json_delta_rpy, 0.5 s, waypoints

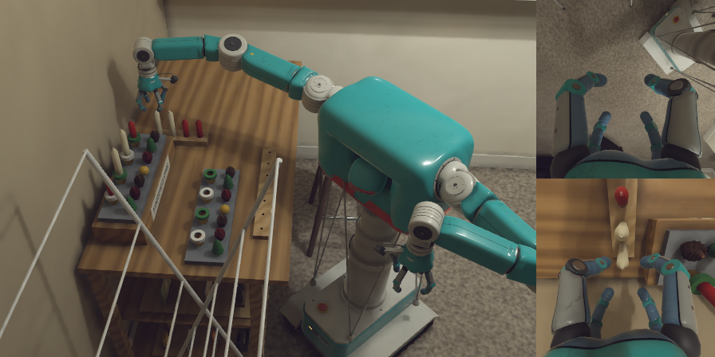R 406 -738 928, 0 0 -100, 100 3 0, 56, tips 0 -34 123, 35 0 123, 0 35 123, -34 0 123. L 306 337 963, -1 1 -100, 0 -100 -1, 70, tips 0 42 123, 41 0 123, 0 -41 123, -42 0 123. Base. Camera 1087 751 2100, -45 -56 -70, -78 63 0

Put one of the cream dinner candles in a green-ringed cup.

{"right": {"position": {"x": -4.6, "y": -1.3, "z": -31.3}, "rotation": {"roll": -0.1, "pitch": 0.0, "yaw": -0.1}, "grip": 0.36, "thumb": {"thumb_x": 0.0, "thumb_y": 5.6, "thumb_z": 0.2}, "index": {"index_x": -5.0, "index_y": 0.0, "index_z": 0.0}, "middle": {"middle_x": 0.0, "middle_y": -6.0, "middle_z": 0.0}, "ring": {"ring_x": 4.0, "ring_y": 0.0, "ring_z": 1.0}}, "left": {"position": {"x": -0.1, "y": -0.1, "z": 0.0}, "grip": 0.56, "thumb": {"thumb_x": 0.0, "thumb_y": 0.4, "thumb_z": 0.2}, "index": {"index_x": 0.5, "index_y": 0.0, "index_z": 0.0}, "middle": {"middle_x": 0.0, "middle_y": -0.5, "middle_z": 0.0}, "ring": {"ring_x": -0.5, "ring_y": 0.0, "ring_z": 0.0}}, "base": {"forward": -0.2, "left": 0.0, "turn_left": 0.0}}
